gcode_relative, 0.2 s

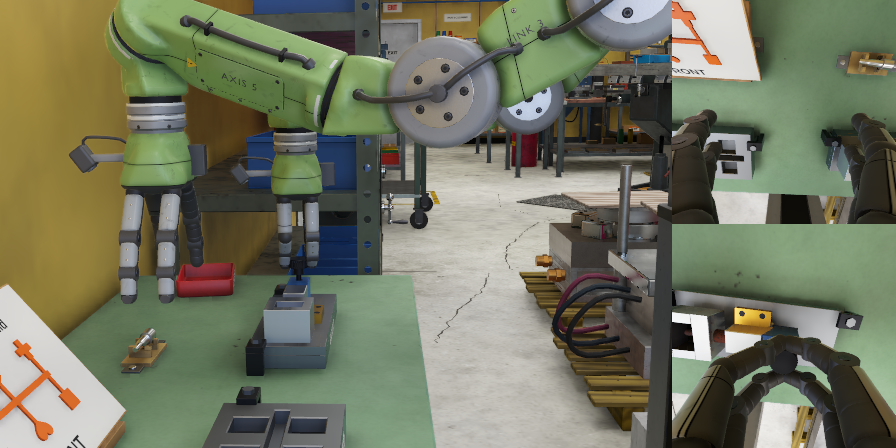R 409 -204 102, 0 0 -100, 12 -99 -1, 0, tips 20 -3 145, 18 6 145, -18 4 145, -18 -5 145. L 529 69 152, 0 0 -100, 0 -100 0, 126, tips 18 74 147, 18 -74 147, -18 -74 147, -18 74 147. Base. Camera 323 885 353, 3 -98 -18, -100 -3 -2

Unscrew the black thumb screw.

T1 G91 G1 X0.1 Y0.1 Z-3.1 A0.0 B0.0 C3.6 S0.0
